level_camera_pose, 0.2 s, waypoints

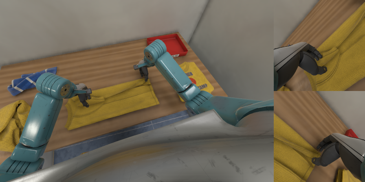R 44 523 378, 9 95 -29, -29 31 91, 37, tips 15 21 124, 21 72 126, 4 73 125. L -249 510 220, 8 95 -30, 25 -31 -92, 37, tips 16 -21 124, 21 -72 125, 4 -72 125. Base. Head -18 61. Camera 565, 0 88 48, 100 0 0
R511631345509595471471531591037t500500500i500500500m500500500 L438627305508595470525469408037t500500500i500500500m500500500 B500500500 E500500

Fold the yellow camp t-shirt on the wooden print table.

R511632344509595471471530591037 L439629302508595470525469408037t500501500
